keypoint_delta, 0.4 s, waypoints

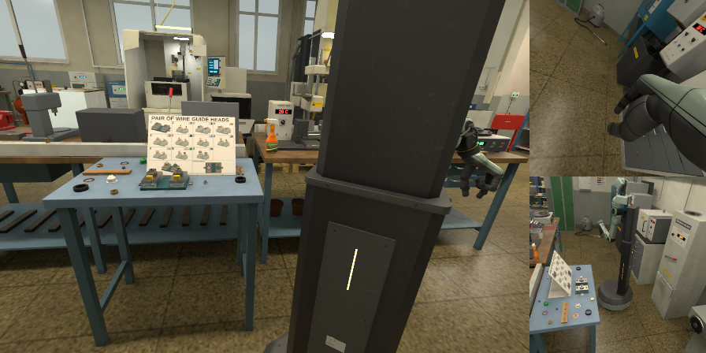R 796 360 841, -1 100 -4, 97 0 -24, 12, tips 20 34 149, 21 78 150, 8 52 90, -13 48 79. Base. Camera 1320, 2 37 93, 100 -5 0

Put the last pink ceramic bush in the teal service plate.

R501500499494499502503500499t500500500i500500500m500500500r500500499 B500500548
